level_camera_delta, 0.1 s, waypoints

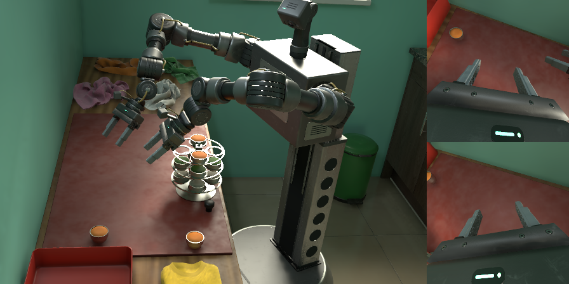R -287 951 1625, -51 71 -48, -68 0 73, 73. L -138 889 1440, -69 71 -14, -20 0 98, 73. Base. Camera 1083, 4 50 86, 100 -8 0

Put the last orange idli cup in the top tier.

R451521488499501500500 L475507497499480500500 B500500500
